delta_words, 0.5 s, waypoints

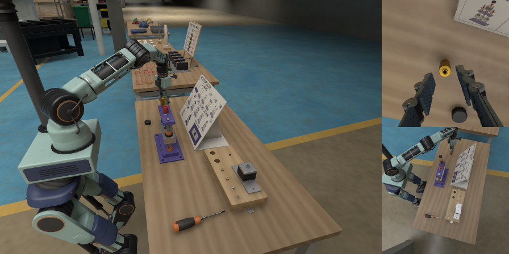R -167 605 1258, 0 100 0, 71 0 -71, 40. Base. Camera 699, 0 53 85, 100 0 0

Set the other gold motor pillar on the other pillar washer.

R left 1 down 44 tipaway 0
